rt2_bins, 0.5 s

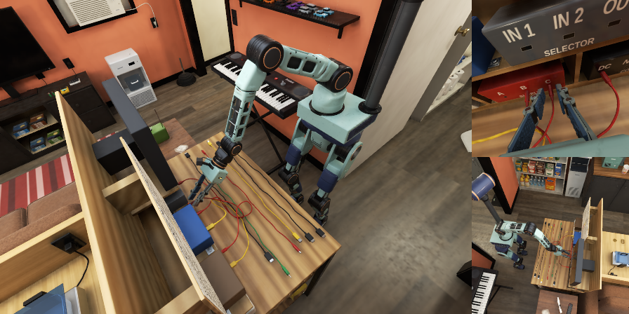R 715 -79 73, 77 -2 -64, -2 -100 0, 28. Base. Camera 800 487 889, -32 -58 -74, -80 59 -11

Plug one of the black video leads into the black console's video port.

0 86 128 155 128 128 113 202 128 128 128
